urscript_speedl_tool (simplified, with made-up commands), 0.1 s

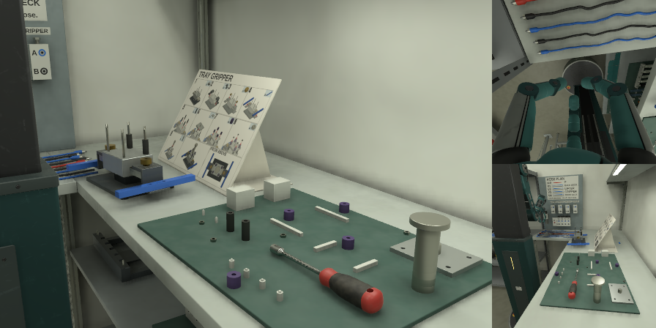R -705 166 1011, 0 100 0, 100 0 -9, 28, tips 0 -22 152, 20 11 153, -19 11 152. Base. Camera 361, 0 26 97, 100 0 0

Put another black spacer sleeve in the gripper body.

speedl(in_tool([0.000, 0.000, 0.000, 0.00, 0.00, 0.00]), a=5)
rq_move(205)
set_thumb([0.000, 0.000, 0.000])
set_index([0.000, 0.000, 0.000])
set_middle([0.000, 0.000, 0.000])
set_base([-0.230, 0.000, 0.00])
